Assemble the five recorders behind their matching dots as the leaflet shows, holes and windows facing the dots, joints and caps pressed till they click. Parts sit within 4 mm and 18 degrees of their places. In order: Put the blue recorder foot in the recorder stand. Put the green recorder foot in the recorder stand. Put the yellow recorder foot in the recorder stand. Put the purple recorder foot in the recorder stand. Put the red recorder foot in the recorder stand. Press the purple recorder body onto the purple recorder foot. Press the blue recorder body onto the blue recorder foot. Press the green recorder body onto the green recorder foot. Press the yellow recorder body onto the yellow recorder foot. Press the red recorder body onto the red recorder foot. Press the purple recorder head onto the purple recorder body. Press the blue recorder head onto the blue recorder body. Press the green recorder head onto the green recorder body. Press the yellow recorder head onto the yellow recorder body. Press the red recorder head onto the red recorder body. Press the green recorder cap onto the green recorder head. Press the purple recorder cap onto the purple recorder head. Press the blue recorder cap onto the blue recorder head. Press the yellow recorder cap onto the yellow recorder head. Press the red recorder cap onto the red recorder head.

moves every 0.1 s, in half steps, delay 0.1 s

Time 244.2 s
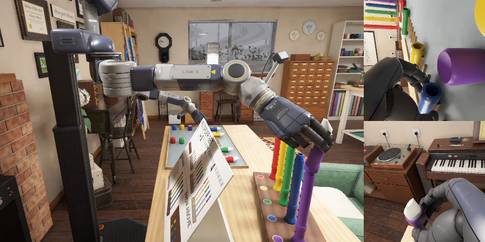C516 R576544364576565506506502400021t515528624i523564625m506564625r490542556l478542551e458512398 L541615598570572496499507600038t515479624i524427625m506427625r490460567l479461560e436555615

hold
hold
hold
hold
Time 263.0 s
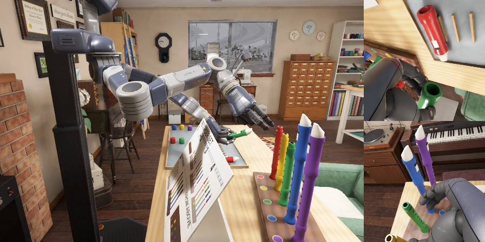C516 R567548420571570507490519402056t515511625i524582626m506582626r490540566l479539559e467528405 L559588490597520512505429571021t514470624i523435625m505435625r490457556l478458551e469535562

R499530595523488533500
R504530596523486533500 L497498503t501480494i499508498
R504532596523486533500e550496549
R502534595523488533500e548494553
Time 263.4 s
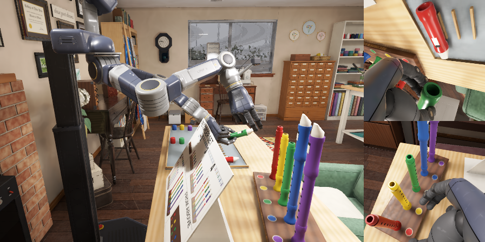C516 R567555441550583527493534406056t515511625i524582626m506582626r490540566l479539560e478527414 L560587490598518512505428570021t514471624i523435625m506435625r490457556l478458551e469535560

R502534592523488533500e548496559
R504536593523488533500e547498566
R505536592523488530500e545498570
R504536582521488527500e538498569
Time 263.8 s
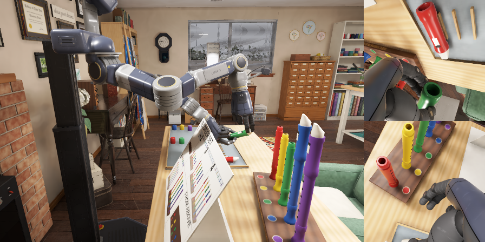C516 R568564463525585545490549413056t515511625i524582626m506582626r490540566l479539560e489526427 L560587490598518512505428570021t514471624i523434625m506435625r490457556l478458551e469535560

R503534569516490523500e531498564
R500530552510494516500
R498522535
R497512517
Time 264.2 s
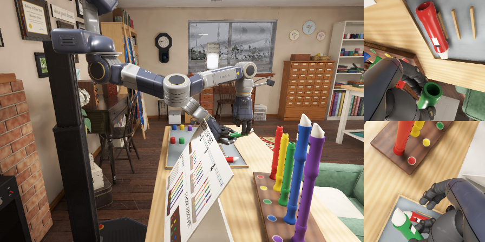C516 R568571477509583555487556418056t515511625i524582626m506582626r490540566l479539560e495526440 L560587490598519512505428570021t514471624i523434625m506435625r490457556l478458551e469535560

hold
hold
hold
hold
hold
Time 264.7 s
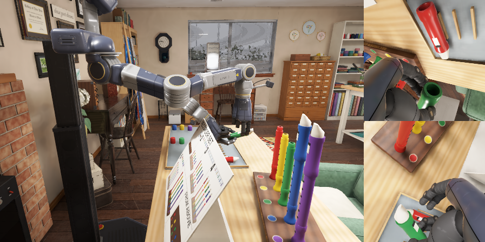C516 R569572478509583555487556418056t515511625i524582626m506582626r490540566l479539560e496527441 L560587490598518512505428570021t514471624i523434625m506435625r490457556l478458551e469535560

hold
L496498504
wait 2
R497498503
hold
R497506506504500499500t500505500i500495500m500494500
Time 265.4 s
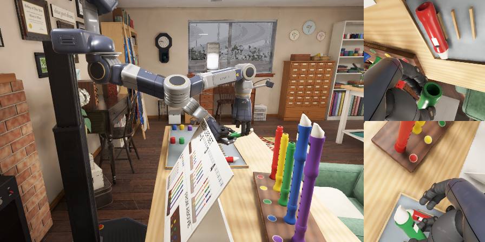C516 R569572478509583555487556418056t515511625i524582626m506582626r490540566l479539560e496527441 L560587490598518512505428570021t514471624i523434625m506435625r490457556l478458551e469535560

R498518510509500497500
R500528517511500497500t500505500i500495500m500494500
R501532521t500504500i500495500m500494500
R501528521504500499500t500504500i500495500m500494500
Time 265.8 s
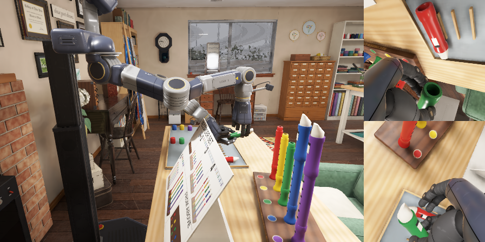C516 R569576480510579560488561421046t515515625i524577626m506576626r490540566l479539560e495530441 L560587490598518512505428570021t514471624i523434625m506435625r490457556l478458551e469535560

R498522518t500504500i500494500m500494500
R497512511t500504500i500494500m500494500
R498504507t500505500i500494500m500494500
R498502504t500505500i500494500m500494500
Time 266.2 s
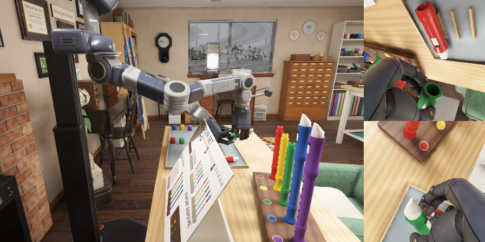C516 R570581484511578561489562423034t515520625i524570626m506569626r490540566l479539560e495532444 L560587490598519512505428570021t514471624i523434625m506435625r490457556l478458551e469535560

Rt500505500i500494500m500498499
R496500504t500505500i500494500
Rt500506500i500499500
Rt500508498i499495498m500494498l500500499
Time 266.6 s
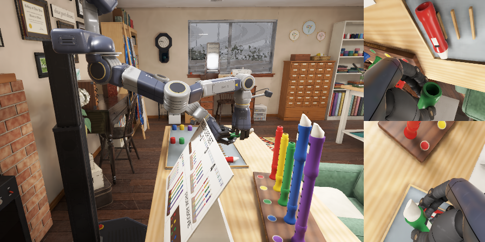C516 R570582484511578561488562423024t515525625i524564626m506565625r490540566l479539560e495533444 L560587490597519512505428570021t515471624i523434625m506435625r490457556l478458551e469535560

Rt501516495i498490497m500490497r500500497l500500497
Rt502522492i498486495m500487495
Rr500500497l501500497 Lt500490497i499504499m500506498
Ri498488496m499489496r500500497 L494498500t499500500i500501500m500501500
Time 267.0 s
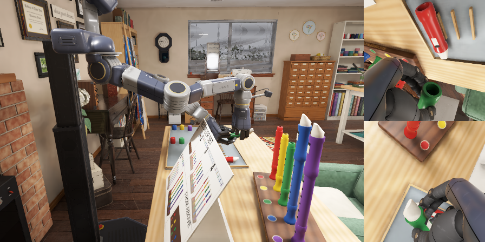C516 R570582484511578561489562423021t515527624i524563626m507564625r490540563l479540557e495533444 L560587490597519512505428570021t515471624i523434625m506435625r490457556l478458551e469535560

Rl501501498 L493500501t500501500i500499500m500498500
Rr500500497l500500498 Lt500502500i500497500m500497500
L494498503t500503500i500496500m500496500
Rr500501497l500500498 L494498503t500508500i500492500m500492500r500501502l500501501
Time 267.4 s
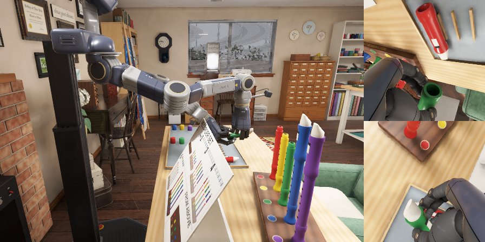C516 R570582484511578561489562423021t515527624i524563625m506563625r490540560l479540554e495533444 L559588490598518512505428570026t515474624i523433625m506433625r490457556l478458551e469535561

R503490492499500499500 L486502508t500509500i500493500m500492500r500503503l501503503
R513478476497500497500 L469510513t500506500r500502506l500502505
R519462457492504491500r500501498l500501499 L455514532497498503500r500501504
R520446437482508484500e501470475 L449512557489494508500m501499500l500500502
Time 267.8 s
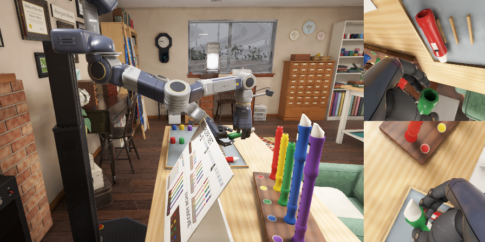C516 R572580482511579561489562422021t515527624i524563625m506563625r490541558l479540553e495531444 L556589491598519512505428570043t515482624i523425625m506425625r490460559l479461554e469536564

R517436423476510478500e494466459 L455510580480492517500r500500502l501500502
R515432411475510477500r500502499l500501499 L467504598473488523500
R513430407474510475500 L478502607468486528500r500500502
R513430407472512474500 L485500609465486528500r500500502l500500502e468490600
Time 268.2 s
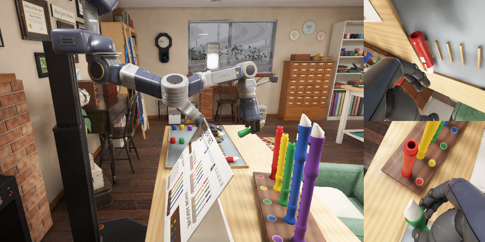C516 R577568465527585546492550414021t515527624i524563625m506563625r490542556l478541551e494525435 L547592507594532514508439579044t515483624i523424625m507424625r490460563l479461557e465541585

R512432405472512474500 L488500611465486528500r500500502
R512432405474512475500e481472463 L489498613465486528500r500500502
R510434404474512475500e484468466 L491500612467486529500
R512434403472512474500e479474467 L492502613467486529500
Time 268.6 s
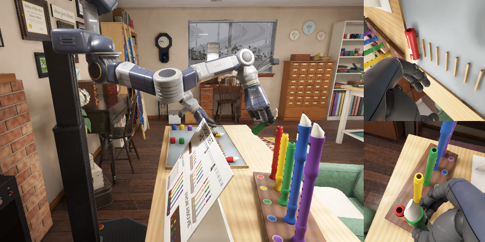C516 R581553442546585525492532406021t515527624i524563625m506563625r490543556l478542551e489519425 L544593531583554512510464593044t515483624i523424625m507424625r490460565l478461559e457538606

R512438403472510474500e481482471 L493506614465486528500
R512440403472512474500e482482476 L493510612465486528500
R510452404474512475500e481488477 L492516602467488526500
R509470411478510477500e483496480 L494526586473488523500
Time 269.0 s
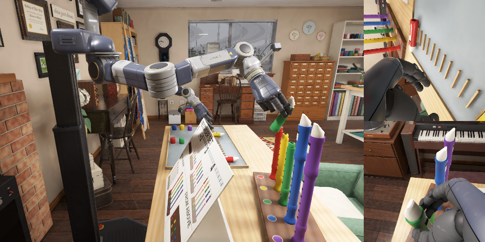C516 R585539419563578503488514402021t515527624i524563625m506563625r490543556l478542551e484514418 L542595555568573504505490599044t515483624i523424625m507424625r490460566l478461559e445542618

R507496432485506484500 L496534562480490517500
R504520460492504491500 L498536535489496508500
R500526486 L495530515496498504500
R497512497
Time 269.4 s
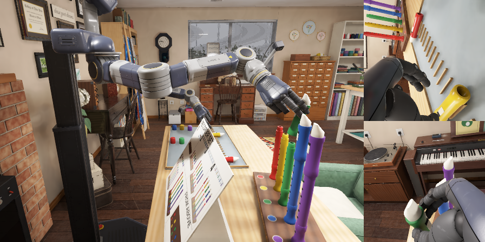C516 R587537404572569491484503401021t515527624i524563625m506563625r490543556l478542551e481515414 L541603569558581495499507600044t515483624i523424625m507424625r490460566l478461559e441548617

R496500501 L497500503
hold
hold
hold
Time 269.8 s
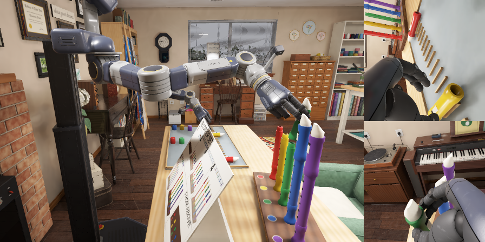C516 R587539403572569490483503401021t515527624i524563625m506563625r490543556l478542551e480516414 L541604570558582495498507600044t515483624i523424625m507424625r490460566l478461559e441549616

hold
L499500499
hold
hold
hold
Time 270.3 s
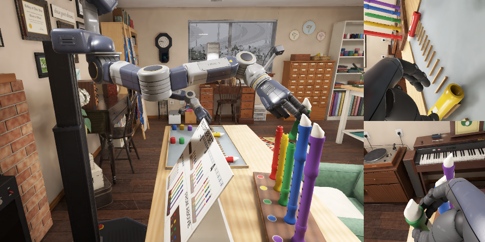C516 R587539403572569490483503401021t515527624i524563625m506563625r490543556l478542551e480516414 L541605569558582495498507600044t515483624i523424625m507424625r490460566l478461559e441549616

R500502500498500504500 L497514503t501496500i500501500m500502500
R501508499498498510500 L497528503t501487498i500506499m500506498r500500498l500500499
R500510500 L497536503t500495500i500502500m500502500r499500500l501500500
R499508501 L499536501t501488497i500507499m499507498r500500498l501500499
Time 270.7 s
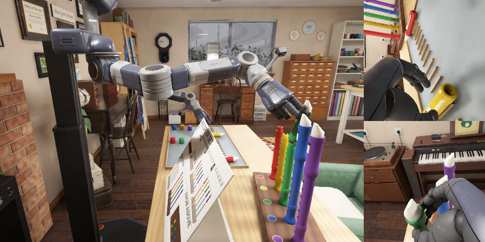C516 R588541403569572490484502401021t515527624i524563625m506563625r490543556l478542551e481516415 L542609570558582495498507600033t515475624i523428625m507428624r490460565l478461559e441551615

R494506503 L497528500500502500500t500505501i500499501m500499501r500500501l500500501
R491502503 L496516501l500500501
R490502501 L496508501
R490502501500500497500
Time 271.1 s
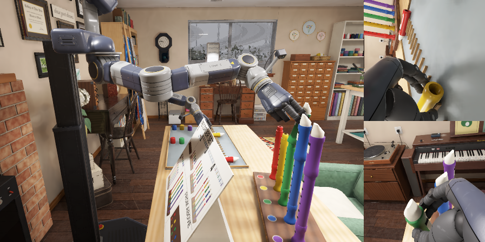C516 R587543403569572490484502401021t515527624i524563625m506563625r490543556l478542551e481517415 L541614570557582495499507600035t515478624i523427626m506427625r490460566l479461559e442553612

R487502504499500490500
R483502505496500482500
R479506504496500476500e474522478
R479506504495500474500e472522480
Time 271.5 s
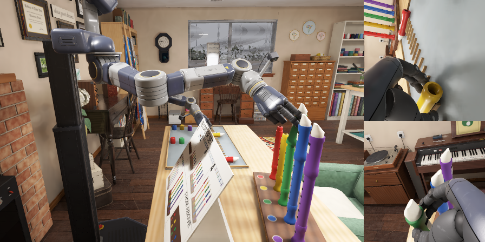C516 R585543404575565489484502401021t515527624i524563625m506563625r490543556l478542551e478520412 L542615570557582495499507600037t515479625i523427626m507427625r490460566l479461560e442554611

R486506503496500484500
hold
hold
hold
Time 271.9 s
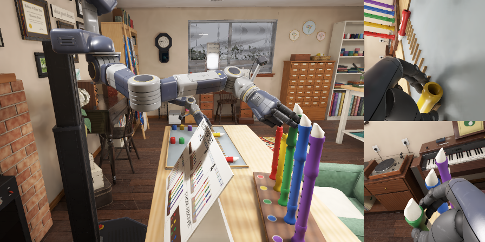C516 R583544404581557488484501401021t516527624i524563625m506563625r490543556l478542551e474523409 L541615570558582495499507600037t515479625i523427626m507427625r490460566l479461560e442554611

R494508503500500494500t502528490i498485495m500488495 Lt500494500i500506500m500505500
R491514503499500490500t503530489i498484494m500487494 L497500500
R493518501 Lt500494500i500502500m500505500
R499518501t502530489i497484494 L499502501t500495500i500500499m500505500
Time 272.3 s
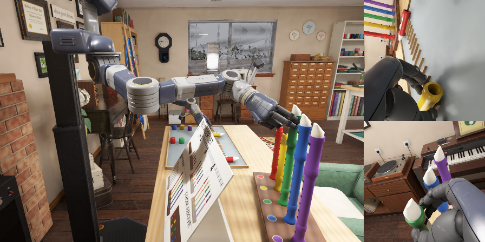C516 R582545404584553487485501401020t516527624i525563625m507563625r490543556l478542551e472525409 L541615569558582495499507600028t515474625i523430626m507431625r490460566l479461560e442554611

R500520503 Lt500496500m500505500
R500522503 L499500501t500500499i500503500m500501500
R501524501 Lt501489497i500508499m499506498r500500499l500500499
R503526500 L500498500t502477492i499513497m499511495r500500497l501500497
